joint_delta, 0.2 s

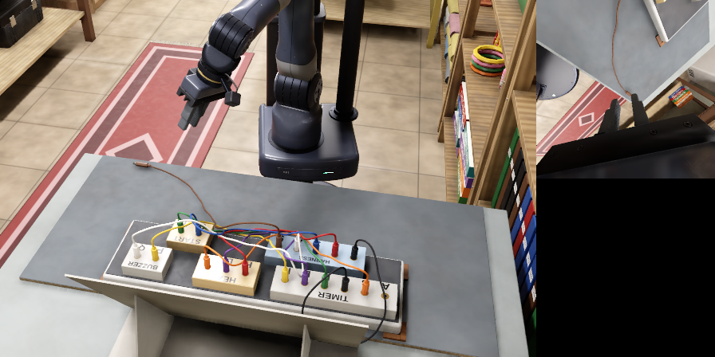R joints 25 13 78 -24 79 -72, 409 -259 299, -2 -43 -90, 77 -58 26, 22. Torso joints 297. Base. Camera 1468 -109 1022, -77 2 -64, 2 100 1

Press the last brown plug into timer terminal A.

R518512555410457419500
